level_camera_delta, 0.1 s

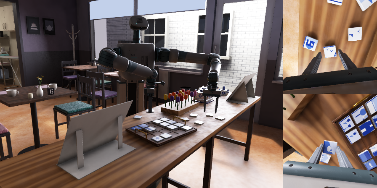R 67 464 1491, -1 100 0, -5 0 -100, 51. L 528 497 1582, 0 100 0, -93 0 37, 68. Base. Camera 1276, 0 23 97, 100 -1 0

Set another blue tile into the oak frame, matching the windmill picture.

R501502423499457499491 L500500500 B500500500
